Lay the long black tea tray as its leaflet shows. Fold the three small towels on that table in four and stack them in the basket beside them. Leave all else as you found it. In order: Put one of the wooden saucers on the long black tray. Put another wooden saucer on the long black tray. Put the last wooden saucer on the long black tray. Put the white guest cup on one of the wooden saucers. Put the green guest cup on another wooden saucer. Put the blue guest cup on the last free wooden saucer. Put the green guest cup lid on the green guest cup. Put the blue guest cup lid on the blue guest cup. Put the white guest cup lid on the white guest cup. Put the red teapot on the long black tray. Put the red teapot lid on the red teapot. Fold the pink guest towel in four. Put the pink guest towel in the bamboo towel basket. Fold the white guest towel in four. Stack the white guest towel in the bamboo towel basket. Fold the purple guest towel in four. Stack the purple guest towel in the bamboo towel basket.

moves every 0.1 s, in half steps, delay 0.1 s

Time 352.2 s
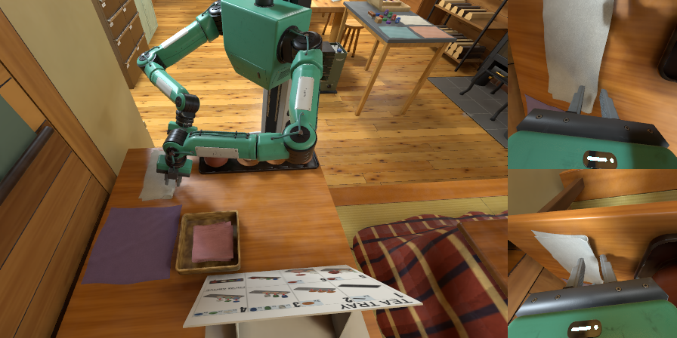C550 R425676418475584452595531504030e384628519 L427675380470595499595530504030e535616375

R496476507497500496500 L500462504501496494500
R498472508498498495500 L496460507500494491500
R500472509498498495500 L490462511500492491500e468476502
R497474510498500495500 L488472510502484492500e470478503
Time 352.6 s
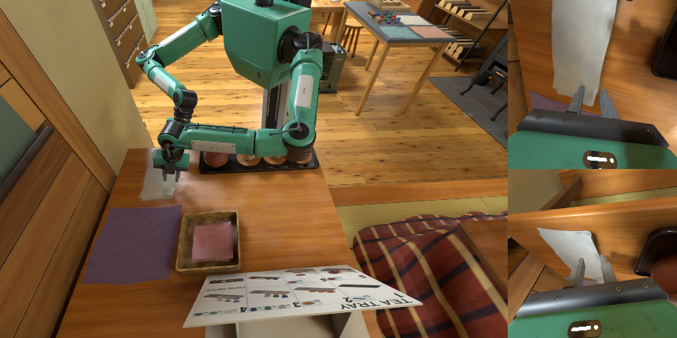C550 R424671419478584451596528504030e383626521 L426667381475597498596525508030e531612375

R497474512498500495500 L491482509504474493500e471490506
R497470516496500494500 L494486508504470491500
R496466522496498494504 L493486510504470493500
R492464530495498491500 L491486513504470493500
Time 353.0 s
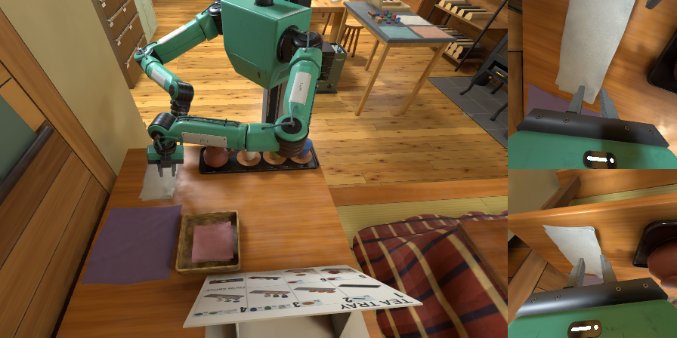C550 R424665422482584449597523504032e380624526 L424664382481598497595519527030e526610376

R492460534495498491500 L490486511504468493500
R491458536495496491500 L489486513504470491500
R491458536495496491504 L489486513504470491500
R490460538496498489500 L489486513504470493500
